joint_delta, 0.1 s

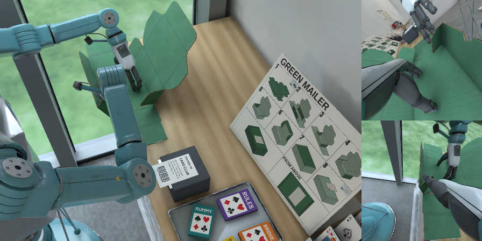R joints 56 10 -61 100 55 -92 32, 374 40 903, -44 -9 -89, 63 68 -38, 27, tips 55 104 75, 25 139 102, 4 154 102. L joints 56 23 -36 54 78 -83 -80, 554 189 836, 1 -1 -100, 0 100 -1, 84, tips 15 2 124, 21 -96 126, 3 -97 125. Torso joints 317. Base. Camera 96 -745 1908, 37 49 -79, 80 -60 -1

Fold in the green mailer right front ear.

R500479492486488503513501t500500500i502506492m500500500 L498497496490494503497499t500499501i500501500m500501500 B500500500
